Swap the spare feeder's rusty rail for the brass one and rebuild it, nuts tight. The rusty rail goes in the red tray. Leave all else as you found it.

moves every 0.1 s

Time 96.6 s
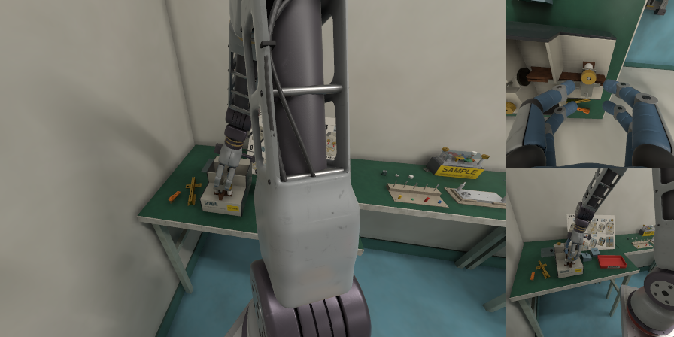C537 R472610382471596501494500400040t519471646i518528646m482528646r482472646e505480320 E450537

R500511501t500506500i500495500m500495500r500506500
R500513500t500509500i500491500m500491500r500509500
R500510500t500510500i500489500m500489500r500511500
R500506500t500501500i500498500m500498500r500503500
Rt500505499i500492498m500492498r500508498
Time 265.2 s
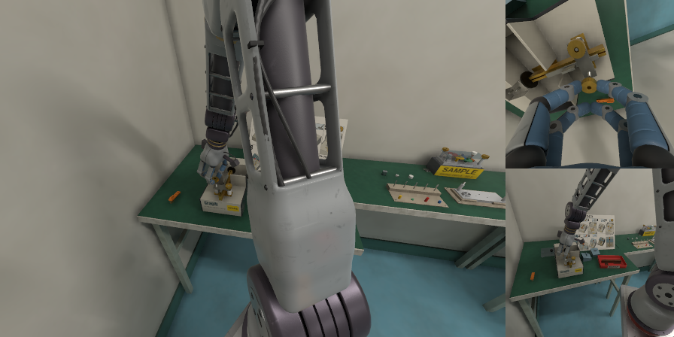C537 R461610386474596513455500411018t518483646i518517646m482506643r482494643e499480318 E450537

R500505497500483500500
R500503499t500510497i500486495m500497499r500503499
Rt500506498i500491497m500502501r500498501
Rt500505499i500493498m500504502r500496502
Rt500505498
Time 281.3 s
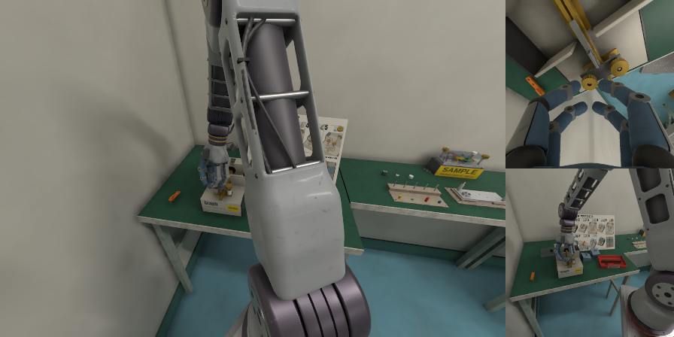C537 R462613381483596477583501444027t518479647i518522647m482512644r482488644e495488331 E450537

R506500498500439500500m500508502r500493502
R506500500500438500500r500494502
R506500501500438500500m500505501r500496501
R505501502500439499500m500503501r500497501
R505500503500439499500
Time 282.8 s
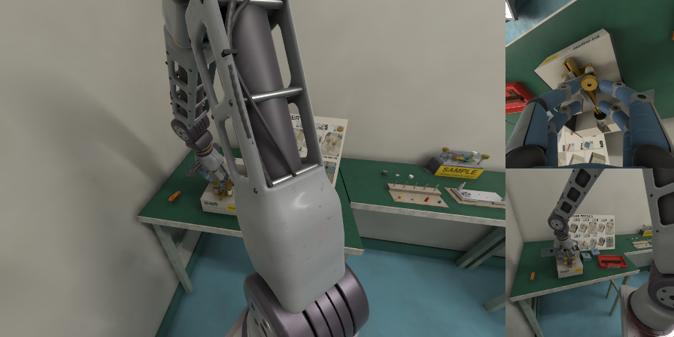C537 R466614388513596526411499546028t518478646i518522646m482521647r482479647e489482318 E450537

R496500501500457500500
R496500501500461500500
R497500501500465500500
R497500499500468500500
R497500499500470500500
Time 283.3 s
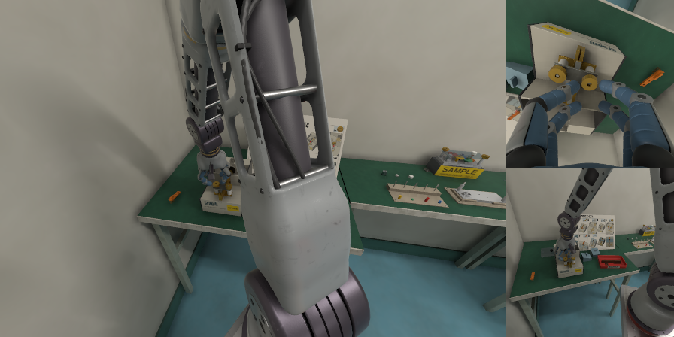C537 R463614388494596529402500480028t518478646i518522646m482521647r482479647e494481316 E450537

R497500499500471500500
R497500499500471500500
R497500498500470500500
R497500498500470500500
R498500498500470500500
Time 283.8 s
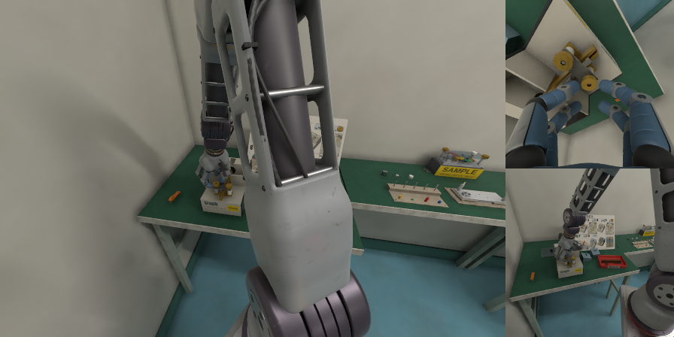C537 R462614387481596522424500435028t518478646i518522646m482521647r482479647e497481318 E450537

R498500498500468500500
R498503498500466500500
R498505497500468501500
R499504498500480501500
hold
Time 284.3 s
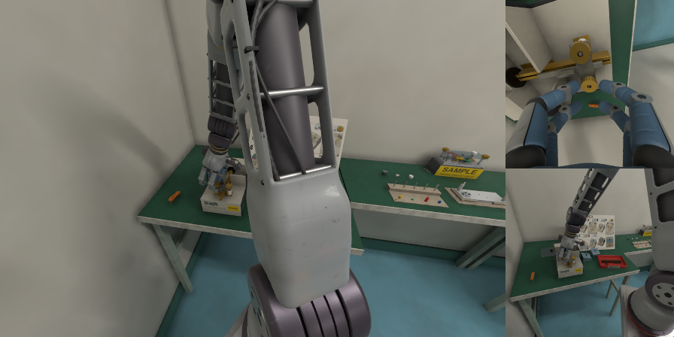C537 R460615385472595510466500406028t518478646i518522646m482521647r482479647e498482322 E450537

hold
R500500500500501500500
R500500500500502499500t500504500i500497500m500496500r500504500
R500500500500503499500i500496500m500495500r500505500
R500500501500506500500t500504500i500496500m500495500r500505500
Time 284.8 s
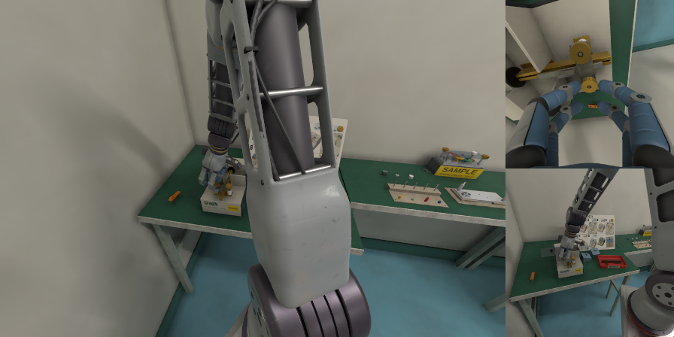C537 R461615386473596511464500407023t518481646i518520646m482519647r482482647e498482322 E450537

R501500502500517500500t500499500i500496500m500496500
R502500502500527500500t500502499i500498499m500498499r500502499
R502500502500531500500t500506498i500492497m500492497r500508497
R502500502500530500500t500511496i500486494m500487494r500514494
R502500502500529500500t500511496i500484494m500487494r500513494
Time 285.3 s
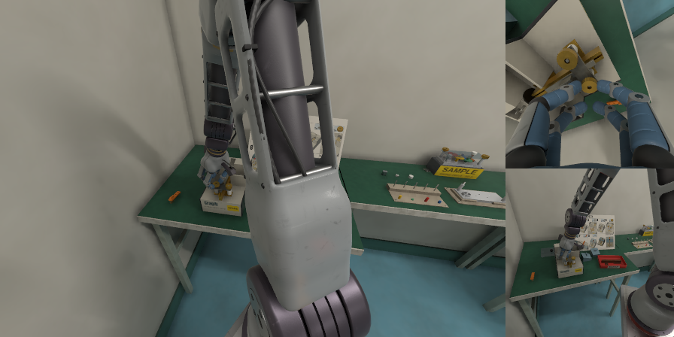C537 R462615387479596521429500429019t518482646i518517646m482509644r482491644e497481319 E450537

R502500502500528500500t500512496r500509497
R502500502500528500500m500494498
R502500502500528500500t500508498i500489497m500499501r500501501
R503500502500529500500t500509497i500488496m500497499r500502499
R503500501500529500500t500510496i500486495m500495498r500504498
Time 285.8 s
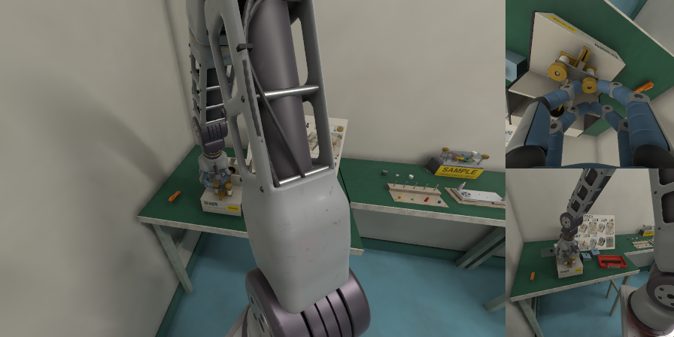C537 R463615388491596528404500471019t518483646i518517646m482507643r482494643e494481318 E450537

R503500501500530500500t500511496i500484494m500493497r500506497
R503500501500533500500
R503500500500537500500t501509496i500487495m500496498r500504498
R504500500500540500500t501511495i500484494m500494497r500506497
R505500499500548500500
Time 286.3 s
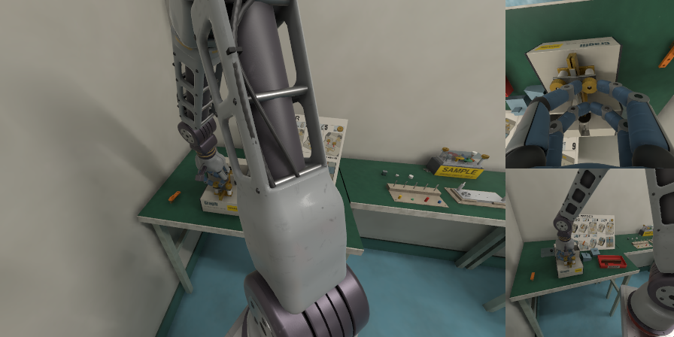C537 R465615388508596528405499530018t519483646i518517646m482506643r482494643e490482318 E450537

R505500498500557500500t500511496
R504500496500562500500
R504500495500563500500
R503500494500563500500
R502500494500564500500
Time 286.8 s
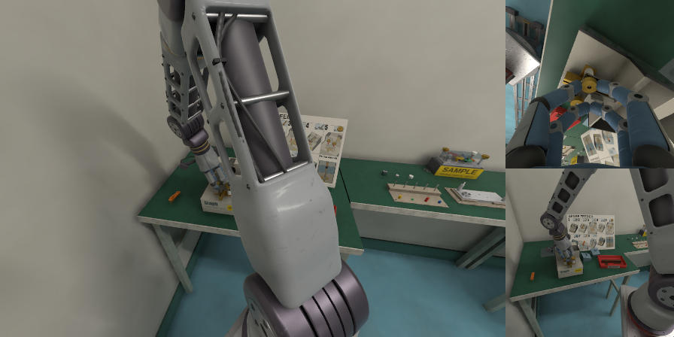C537 R468615385528596507478499598018t519483646i518517646m482506643r482494643e485487325 E450537

R500500494499564500500
R499500494499563500500
R497500494499563500500
R496500494500564500500
R495500495500564501500
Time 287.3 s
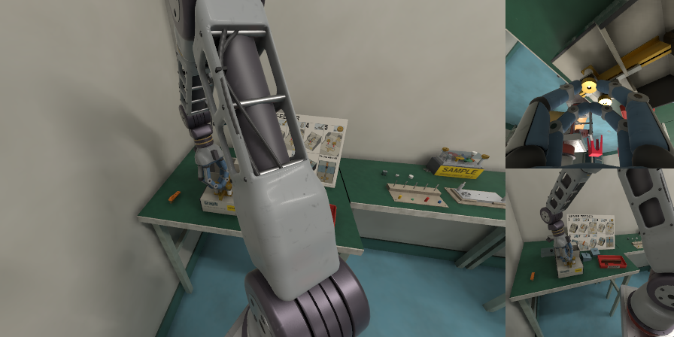C537 R467615381518596478578499563018t519482646i518517646m482506643r482494643e486491333 E450537

R495500497500563501500
R494500498499563501500
R493501499499563501500i501486495
R494500501500563501500
R494500502500563500500
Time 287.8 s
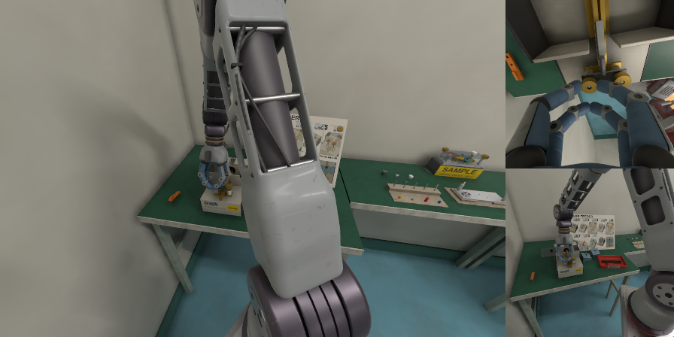C537 R463615381488596474591500459018t519483646i518517646m482506643r482494643e494490333 E450537

R495500503500563500500i501485494
R495500504500562501500
R497500504500554501500i501485494
R498500504500543501500i501485494
R499500503500525500500i501485494
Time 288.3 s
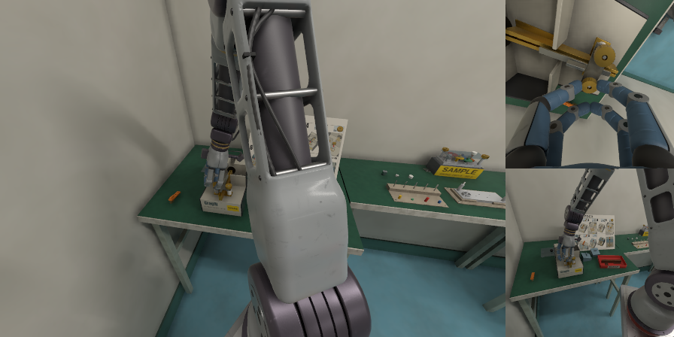C537 R461615384471596496516500401018t519483646i518517646m482506643r482494643e498485327 E450537

R499500501500510500500i501485494
R499500500i502485494
Ri502485494
Rt499509497i501488496m500495498r500505498
R499500500500496500500t500504499i501495499m500498499r500502499
R499499499500491500500t500499500i500501500m500501500r500499500
